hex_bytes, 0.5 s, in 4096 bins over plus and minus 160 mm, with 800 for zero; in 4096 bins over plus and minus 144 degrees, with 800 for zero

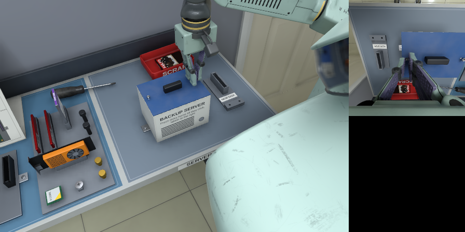R 33 478 541, 0 100 0, -90 0 -43, 8. Camera 611, -3 77 64, 100 4 0

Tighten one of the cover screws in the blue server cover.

82E7B88027FF7FEB93FFF
